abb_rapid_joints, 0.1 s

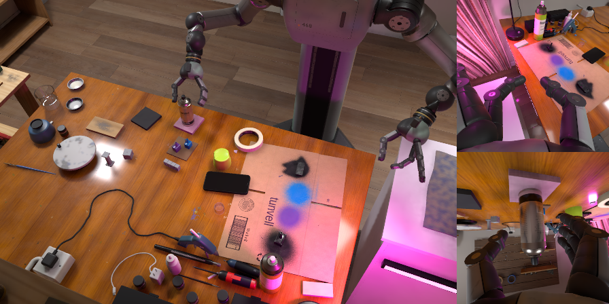R joints -37 23 54 133 -66 -15 -35, 393 -430 102, 80 16 -58, -19 98 1, 88, tips 0 -54 145, 23 52 147, 0 52 147, -23 53 147. L joints -13 50 31 134 -64 -17 168, 515 318 220, 79 -37 -50, -43 -90 -1, 24, tips 0 22 145, 23 -103 129, 0 -20 147, -23 -103 129. Torso joints 663. Camera 1323 185 1217, -54 -27 -80, -38 92 -5
T_ROB_R: MoveAbsJ [-36.8,22.8,53.9,132.9,-65.7,-15.1,-35.3], vmax, fine, tool0;
T_ROB_R: g_MoveTo 88.2;
T_ROB_R: Set_thumb [0.0,-53.5,145.2];
T_ROB_R: Set_index [23.0,52.5,147.0];
T_ROB_R: Set_middle [0.0,52.4,147.0];
T_ROB_R: Set_ring [-23.0,52.6,146.9];
T_ROB_L: MoveAbsJ [-13.0,49.9,30.9,134.4,-63.6,-17.2,167.7], vmax, fine, tool0;
T_ROB_L: g_MoveTo 23.9;
T_ROB_L: Set_thumb [0.0,21.8,144.9];
T_ROB_L: Set_index [23.0,-102.7,128.9];
T_ROB_L: Set_middle [0.0,-19.9,146.7];
T_ROB_L: Set_ring [-23.0,-102.7,128.9];
Set_torso [662.9];

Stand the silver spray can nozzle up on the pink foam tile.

T_ROB_R: MoveAbsJ [-41.5,26.0,61.4,137.7,-70.4,-11.4,-26.5], vmax, fine, tool0;
T_ROB_R: g_MoveTo 90.7;
T_ROB_R: Set_thumb [0.0,-54.5,144.9];
T_ROB_R: Set_index [23.0,53.4,146.9];
T_ROB_R: Set_middle [0.0,52.8,146.9];
T_ROB_R: Set_ring [-23.0,53.5,146.8];
T_ROB_L: g_MoveTo 24.5;
T_ROB_L: Set_thumb [0.0,22.0,144.8];
T_ROB_L: Set_index [23.0,-103.2,129.3];
T_ROB_L: Set_middle [0.0,-20.2,146.7];
T_ROB_L: Set_ring [-23.0,-103.2,129.3];
